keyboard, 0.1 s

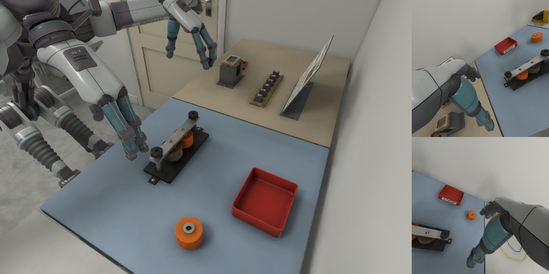R -177 303 354, 0 100 0, 72 0 -70, 119, tips 21 -14 152, 34 130 154, 9 130 155. L -55 320 723, 0 100 0, -87 0 49, 119, tips 22 14 152, 34 -129 154, 9 -130 154. Base. Camera 1373, 0 67 74, 100 0 0

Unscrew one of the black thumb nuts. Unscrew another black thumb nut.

R> d1 f1 w2 e1 thumb 0 2 1 index 0 -3 1 middle 1 -3 0 L> d1 f1 s3 e2 thumb 0 -2 1 index 0 6 1 middle 1 3 0
